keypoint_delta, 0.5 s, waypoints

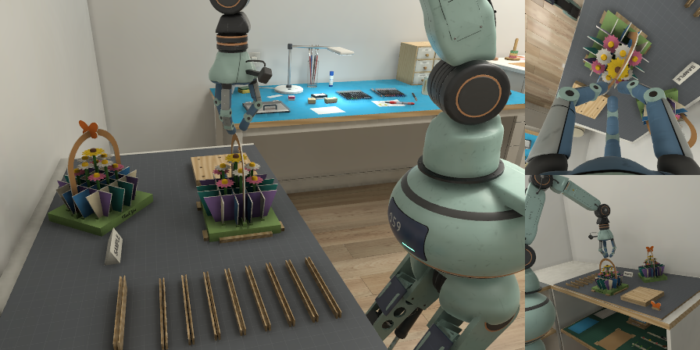R -56 264 833, 1 100 2, -97 1 -25, 17, tips 0 -17 147, 14 9 147, -14 9 147. Base. Camera 486, 0 41 91, 100 0 0

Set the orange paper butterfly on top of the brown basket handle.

R494502588507500490498500488t500500500i500500500m501500499 B500500500
